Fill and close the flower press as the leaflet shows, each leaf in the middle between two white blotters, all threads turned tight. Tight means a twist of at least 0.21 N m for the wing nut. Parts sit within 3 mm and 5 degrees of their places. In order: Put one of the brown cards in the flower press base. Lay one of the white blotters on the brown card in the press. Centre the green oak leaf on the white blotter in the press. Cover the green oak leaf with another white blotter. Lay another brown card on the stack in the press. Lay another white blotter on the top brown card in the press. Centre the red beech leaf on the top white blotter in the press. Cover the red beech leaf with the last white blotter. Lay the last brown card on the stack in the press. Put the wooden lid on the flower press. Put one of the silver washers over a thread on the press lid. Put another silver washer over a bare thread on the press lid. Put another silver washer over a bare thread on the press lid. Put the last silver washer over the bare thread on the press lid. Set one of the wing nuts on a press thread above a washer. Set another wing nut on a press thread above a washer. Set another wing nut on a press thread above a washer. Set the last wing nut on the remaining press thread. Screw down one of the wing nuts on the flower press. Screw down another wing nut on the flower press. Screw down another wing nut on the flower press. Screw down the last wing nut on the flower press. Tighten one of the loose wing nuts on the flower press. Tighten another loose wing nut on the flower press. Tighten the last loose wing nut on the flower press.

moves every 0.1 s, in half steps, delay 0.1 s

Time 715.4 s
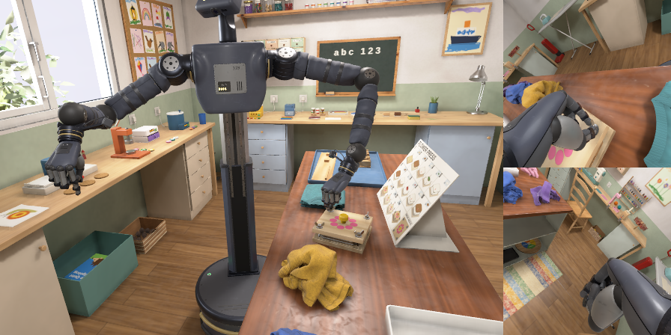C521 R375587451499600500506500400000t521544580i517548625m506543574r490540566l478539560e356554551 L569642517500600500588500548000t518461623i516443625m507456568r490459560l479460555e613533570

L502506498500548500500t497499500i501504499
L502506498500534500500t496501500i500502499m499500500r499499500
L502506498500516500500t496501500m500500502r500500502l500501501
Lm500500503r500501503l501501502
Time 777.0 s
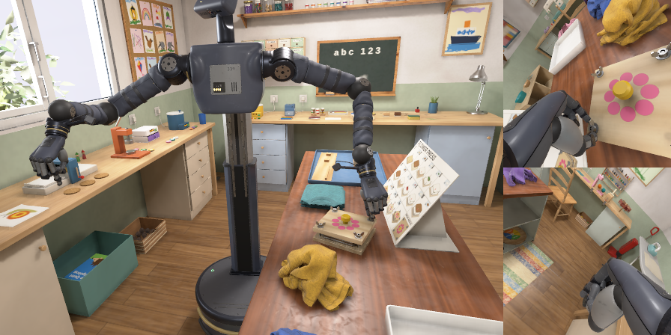C521 R350586470499600500489500401000t521544580i517548625m506543574r490540566l478539560e349554573 L599642497512599500501500600011t514471624i515435625m506456571r490460563l478461557e609542580

L502484500i500501500m500500502r500500502l500500502
L502462500t501503500i500497500m500500502r500500502
L498442502t500512499i500489500m500500502
L494430503t500519499i500481500e516432504
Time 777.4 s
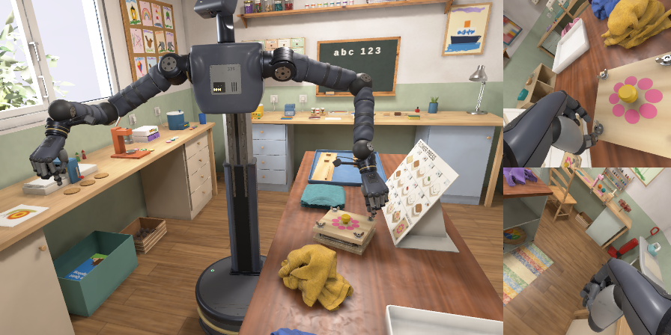C521 R351586470499600500489500401000t521544580i517548625m506543574r490540566l478539560e349554573 L600636497512599500499500600013t515473625i515434625m506456573r490460566l478461559e610538580

L487426507e509448527
L483424510t500509500e501474550
L485424515e493498568
L485422515e487514575
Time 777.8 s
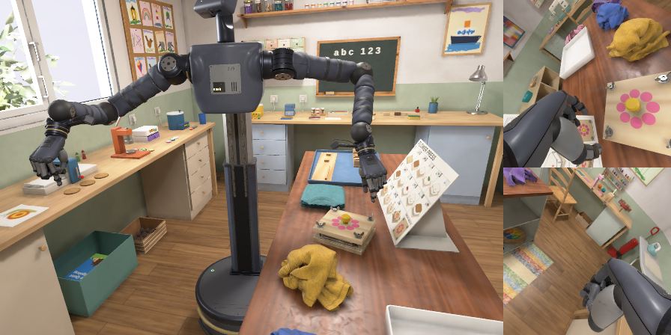C521 R350587470499600500489500401000t521544580i517548625m506543574r490540566l478539560e349554573 L597619499512599500499500600039t515490624i515416625m506456574r490460566l478461559e612528585

L485426515e483520567
L487442511e483524549
L491462507e487520533
L496482504e492512515
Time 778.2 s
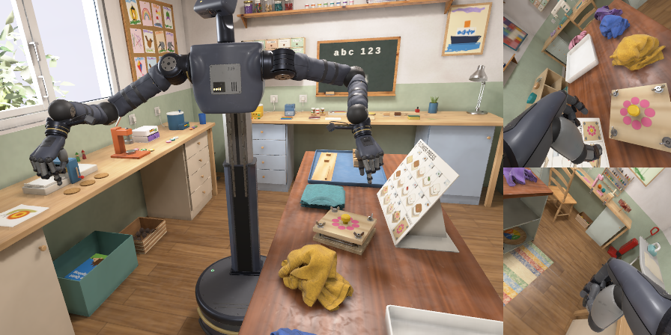C521 R350586470499600500489500401000t521544580i517548625m506543574r490540566l478539560e349554573 L594605502512599500499500600040t515491624i515416625m506456574r490460566l478461559e609532599

hold
L502504500
hold
hold
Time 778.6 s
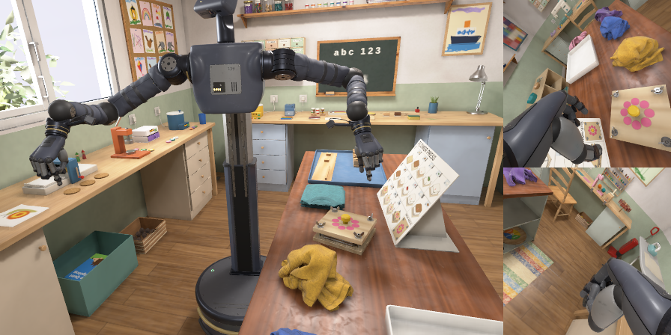C521 R351587470499600500489500401000t521544580i517548625m506543574r490540566l478539560e349554573 L594603502512599500499500600040t515491624i515416625m506456574r490460566l478461559e608534601

hold
hold
hold
hold
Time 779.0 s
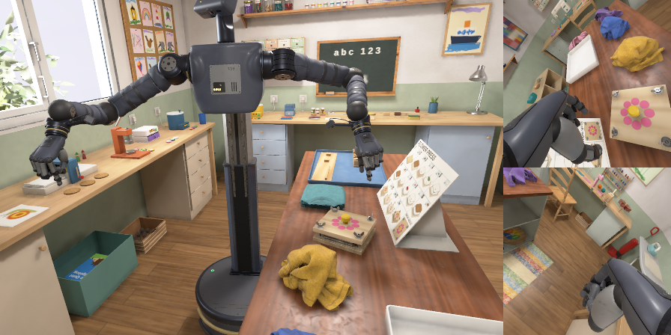C521 R351586470499600500489500401000t521544580i517548625m506543574r490540566l478539560e349554573 L594603502512599500499500600040t515491624i515416625m506456574r490460566l478461559e608534601

hold
hold
hold
hold
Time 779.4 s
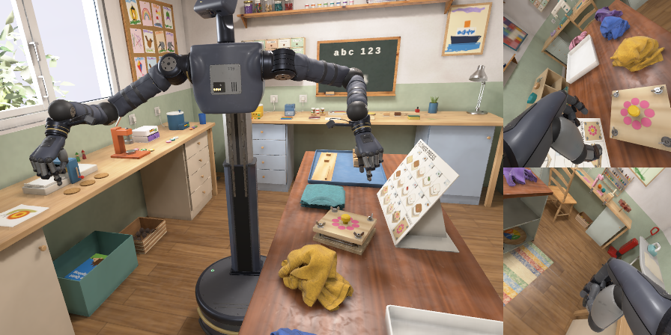C521 R351586470499600500489500401000t521544580i517548625m506543574r490540566l478539560e349554573 L594603502512599500499500600040t515491624i515416625m506456574r490460566l478461559e608534601

done
